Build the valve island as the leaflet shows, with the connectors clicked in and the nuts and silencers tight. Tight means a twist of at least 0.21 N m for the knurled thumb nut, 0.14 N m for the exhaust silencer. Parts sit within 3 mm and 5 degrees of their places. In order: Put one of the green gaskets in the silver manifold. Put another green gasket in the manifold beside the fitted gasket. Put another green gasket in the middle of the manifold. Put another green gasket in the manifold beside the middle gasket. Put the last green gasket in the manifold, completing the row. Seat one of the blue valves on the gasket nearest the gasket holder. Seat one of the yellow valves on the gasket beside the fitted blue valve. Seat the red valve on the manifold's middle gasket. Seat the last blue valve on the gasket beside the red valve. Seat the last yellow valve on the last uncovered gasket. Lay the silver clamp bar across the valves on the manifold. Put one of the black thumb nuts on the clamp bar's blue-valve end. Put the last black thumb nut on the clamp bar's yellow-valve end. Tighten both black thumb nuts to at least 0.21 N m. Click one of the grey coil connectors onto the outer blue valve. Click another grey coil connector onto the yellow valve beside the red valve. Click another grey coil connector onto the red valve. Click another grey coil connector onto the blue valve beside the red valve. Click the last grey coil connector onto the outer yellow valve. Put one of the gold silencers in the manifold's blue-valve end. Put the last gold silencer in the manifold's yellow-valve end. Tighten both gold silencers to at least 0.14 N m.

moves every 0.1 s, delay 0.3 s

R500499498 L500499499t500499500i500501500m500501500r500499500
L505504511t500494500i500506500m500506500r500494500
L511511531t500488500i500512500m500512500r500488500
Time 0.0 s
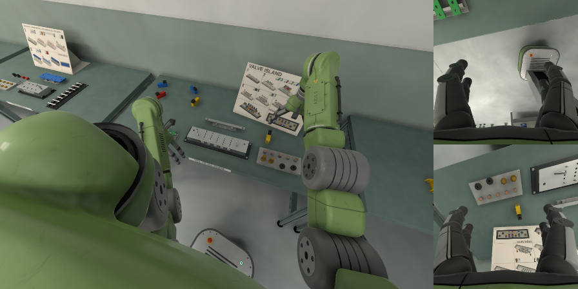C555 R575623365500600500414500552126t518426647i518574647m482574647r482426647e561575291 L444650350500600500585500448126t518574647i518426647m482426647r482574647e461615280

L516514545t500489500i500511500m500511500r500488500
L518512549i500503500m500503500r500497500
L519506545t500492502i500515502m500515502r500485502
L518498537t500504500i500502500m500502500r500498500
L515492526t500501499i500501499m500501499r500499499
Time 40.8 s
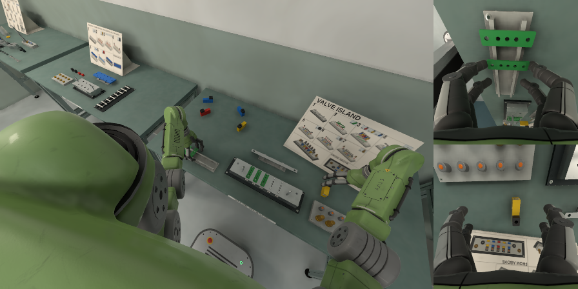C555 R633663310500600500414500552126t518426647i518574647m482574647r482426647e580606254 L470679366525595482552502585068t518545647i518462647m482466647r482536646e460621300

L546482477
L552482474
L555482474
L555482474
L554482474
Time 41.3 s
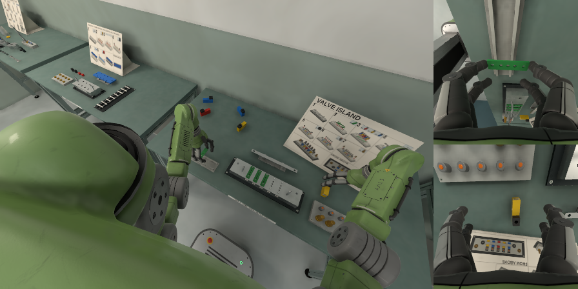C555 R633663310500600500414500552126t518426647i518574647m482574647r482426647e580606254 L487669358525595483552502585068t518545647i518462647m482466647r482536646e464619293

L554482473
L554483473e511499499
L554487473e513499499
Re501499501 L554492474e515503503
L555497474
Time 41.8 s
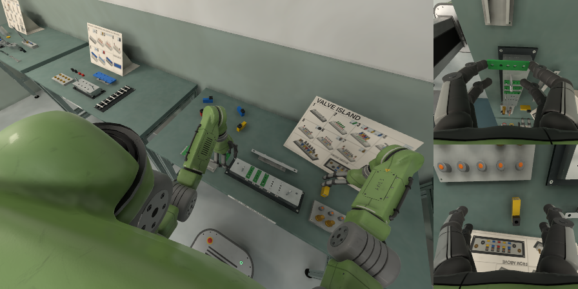C555 R633663310500600500414500552126t518426647i518574647m482574647r482426647e580606254 L515660344525595482552502585068t518545647i518462647m482466647r482536646e469620287

L555500474
L555507474
L554515474
L551519475500500499500
L545519477
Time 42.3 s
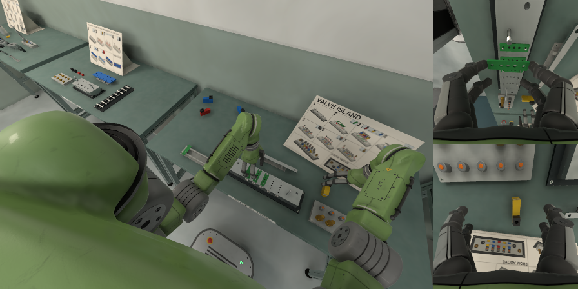C555 R633662310500600500414500552126t518426647i518574647m482574647r482426647e580605254 L544657331524595482552503585068t518545647i518462647m482466647r482536646e477621288

L533519483
L521518490
L510512496
hold
L499500500
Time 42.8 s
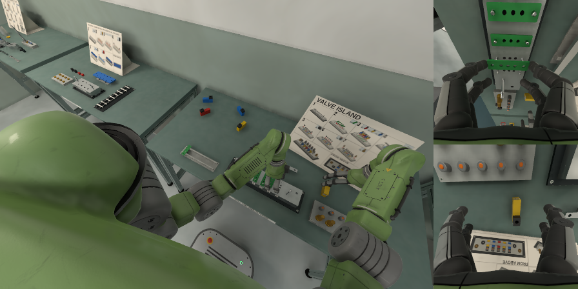C555 R633662310500600500414500552126t518426647i518574647m482574647r482426647e579605254 L566667320524595482553503585068t518545647i518462647m482466647r482536646e488625289

hold
hold
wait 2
L498500501
hold
hold
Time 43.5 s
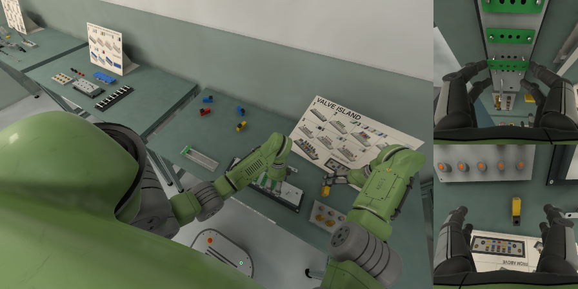C555 R633662310500600500414500552126t518426647i518574647m482574647r482426647e580605254 L568669319525595482552502585068t518545647i518462647m482466647r482536646e489626289

L499499499
hold
L499500499t500496500i500504500m500503500r500498500
L499502500i500505499m500503499
L499504500500499500500t500495500i500506499m500504499r500496499
L499505500
L498505500r500498500
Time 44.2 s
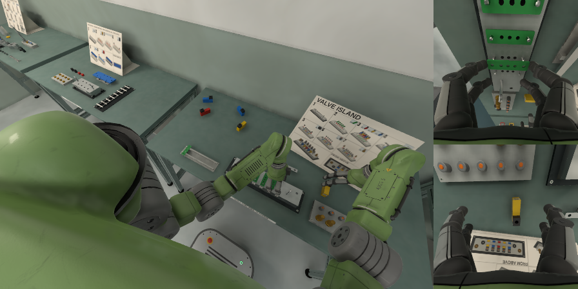C555 R633662310500600500414500552126t518426647i518574647m482574647r482426647e580605254 L567670320525595482552502585067t518545647i518462647m482467647r482536646e489626289

L498506500
hold
L499502499t500496500
Li500505500m500499500r500501500
Lt500497500i500504500
